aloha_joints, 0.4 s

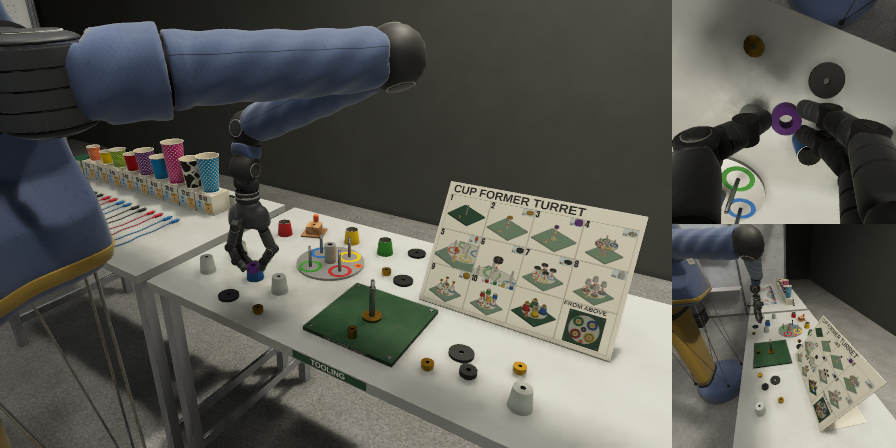R joints 93 31 -118 124 -66 -13 74, 552 -111 99, 0 1 -100, -26 97 1, 24, tips 0 -24 176, 15 22 178, -15 23 178. Torso joints 843. Base. Camera -248 -944 710, 75 53 -40, 57 -82 -2
[1.617, 0.549, -2.063, 2.170, -1.148, -0.226, 1.300, 0.16, 0.000, -0.024, 0.176, 0.015, 0.022, 0.178, -0.015, 0.023, 0.178, 0.843, 0.000, 0.000, 0.000]

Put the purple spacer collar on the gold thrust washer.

[1.691, 0.733, -2.105, 2.187, -1.143, -0.181, 1.128, 0.06, 0.000, -0.017, 0.174, 0.015, 0.016, 0.176, -0.015, 0.017, 0.176, 0.841, 0.000, 0.000, 0.000]
